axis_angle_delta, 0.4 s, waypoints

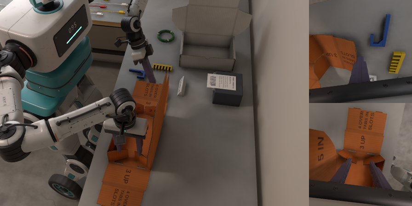R 470 -246 81, 2 1 -100, -98 -18 -2, 59. L 401 117 31, 40 -15 -90, -23 94 -26, 0. Base. Camera 761 -732 1040, -24 58 -78, 92 38 0

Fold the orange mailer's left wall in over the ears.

right position: -0.1 -0.3 -2.0; rotation: -0.33 0.94 -0.08 1.5; gripper: 6.0
left position: 1.6 -4.7 2.7; rotation: -0.56 0.69 -0.46 18.0; gripper: 0.0
base: 0.0 0.0 0.0
